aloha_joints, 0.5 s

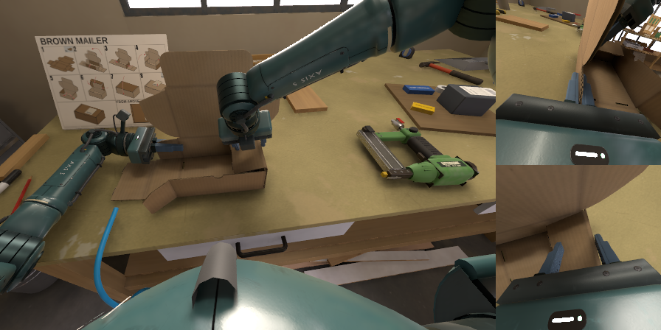R joints 123 11 -125 104 -95 65 -88, 502 -62 90, 48 -17 -86, -7 -99 15, 59. L joints 47 31 -35 59 -55 81 -86, 561 141 52, 1 -99 -16, -100 -1 -1, 3. Torso joints 284. Base. Head -7 46. Camera 109 -9 414, 69 -8 -71, -12 -99 0
[0.824, 0.537, -0.606, 1.026, -0.959, 1.416, -1.506, 0.02, 2.144, 0.199, -2.190, 1.819, -1.654, 1.135, -1.531, 0.54, 0.284, 0.000, 0.000, 0.000, -0.120, 0.797]

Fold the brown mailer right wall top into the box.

[0.826, 0.539, -0.610, 1.029, -0.966, 1.415, -1.504, 0.00, 2.144, 0.225, -2.191, 1.835, -1.659, 1.118, -1.541, 0.74, 0.285, 0.000, 0.000, 0.000, -0.119, 0.797]
